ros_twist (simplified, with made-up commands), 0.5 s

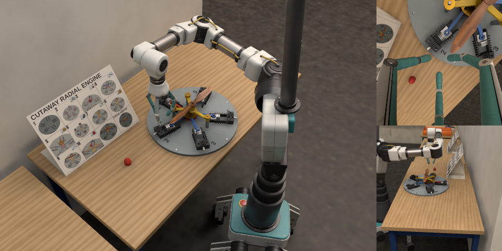R 498 -89 163, -1 0 -100, -87 48 1, 41, tips 0 -27 200, 23 13 199, -24 13 199. Base. Camera 203 957 1346, 11 -64 -76, -99 -16 -1

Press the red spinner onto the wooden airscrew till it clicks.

twist: {linear: {x: 0.153, y: 0.185, z: -0.057}, angular: {x: -0.01, y: 0.00, z: -0.02}}
gripper: {position: 0.042}
thumb: {thumb_x: 0.000, thumb_y: 0.000, thumb_z: 0.000}
index: {index_x: 0.000, index_y: 0.000, index_z: 0.000}
middle: {middle_x: 0.000, middle_y: 0.000, middle_z: 0.000}
cmd_vel: {linear: {x: 0.000, y: 0.000}, angular: {z: 0.000}}
